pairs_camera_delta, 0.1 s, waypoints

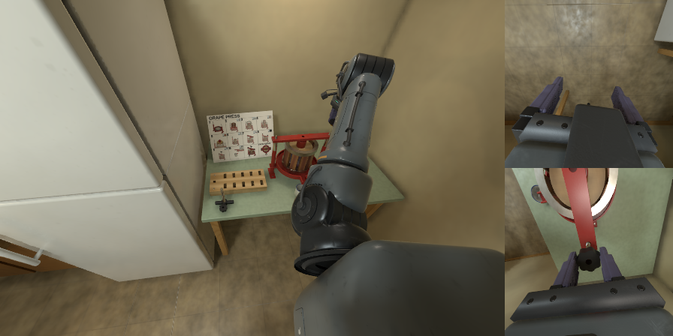R 409 -230 844, 0 69 72, -12 -71 69, 41. L -202 688 391, 0 69 72, 8 -72 69, 94. Base. Head -85 46. Camera 1531, 0 -69 -72

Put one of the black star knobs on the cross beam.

R: position x=+3 y=+23 z=+24 rotation rx=-0.2 ry=+0.2 rz=+0.3 grip=-6 | L: position x=+0 y=+0 z=+0 | base forward=+0 left=-1 turn_left=+0.0 | head pan=+0.2 tilt=+0.0
